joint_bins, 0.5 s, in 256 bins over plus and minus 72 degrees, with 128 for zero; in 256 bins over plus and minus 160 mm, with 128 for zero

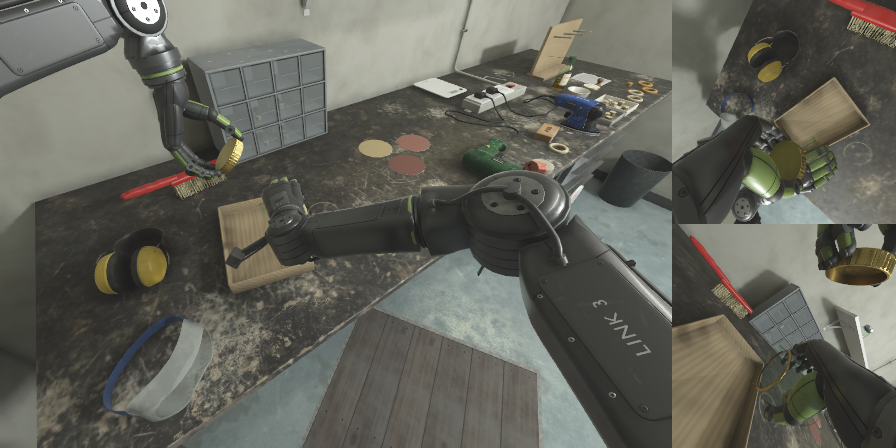R joints 91 -11 -115 76 -163 59 -93, 573 201 116, 59 1 -81, 67 54 50, 65, tips 16 6 124, 21 86 125, 4 86 125, -13 88 122, -28 88 109. L joints 119 48 -109 75 117 -96 147, 535 283 281, 27 -64 -72, 44 -58 69, 59, tips 17 -9 124, 20 -82 125, 3 -84 125, -13 -78 121, -27 -80 109. Torso joints 388. Camera 105 16 560, 70 10 -70, 15 -99 0

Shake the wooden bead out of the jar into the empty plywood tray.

124 126 131 123 126 126 104 133 128 128 128 128 128 128 128 128 128 128 128 128 128 128 128 128 134 127 128 120 133 117 117 127 127 128 128 128 128 128 128 128 129 127 128 128 128 128 128
